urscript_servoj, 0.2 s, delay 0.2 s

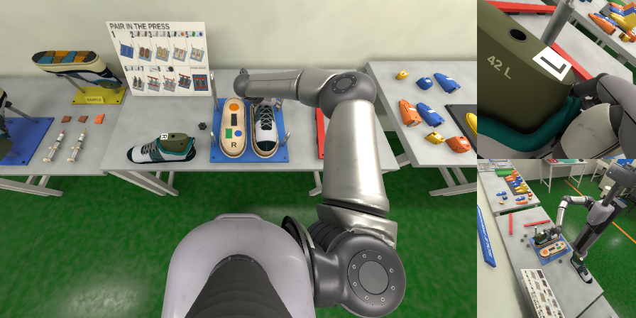R joints 103 15 53 76 -103 -85 157, 595 -117 916, 30 -1 -95, 3 -100 2, 81, tips 12 -10 103, 17 85 105, 4 89 106, -11 90 102. Torso joints 793. Base. Head 0 66. Camera 111 -1 1443, 41 0 -91, 0 -100 0
servoj([1.7916, 0.2562, 0.9225, 1.3344, -1.8035, -1.4890, 2.7368])
rq_move(0)
set_thumb([0.012, -0.010, 0.103])
set_index([0.017, 0.085, 0.105])
set_middle([0.004, 0.089, 0.106])
set_ring([-0.011, 0.090, 0.102])
set_torso([0.793])
set_base([0.000, 0.000, 0.0000])
set_head([0.0002, 1.1505])

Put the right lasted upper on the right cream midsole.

servoj([1.9505, 0.3339, 0.9751, 1.5026, -1.7407, -1.5994, 2.7312])
set_index([0.017, 0.089, 0.104])
set_middle([0.004, 0.089, 0.105])
set_ring([-0.010, 0.090, 0.103])
set_torso([0.792])
set_head([0.0018, 1.1496])
